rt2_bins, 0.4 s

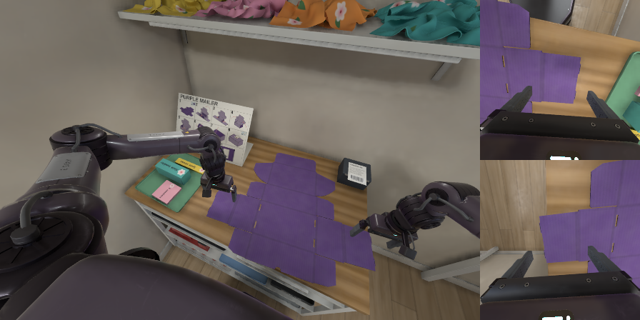R 514 -284 86, -1 5 -100, -13 99 5, 110. L 441 273 86, 1 -5 -100, -13 99 -5, 110. Base. Camera 128 34 725, 61 29 -74, 43 -90 0

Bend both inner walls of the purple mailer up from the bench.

0 127 131 91 128 128 128 0 129 124 91 128 128 128 0 128 128 128
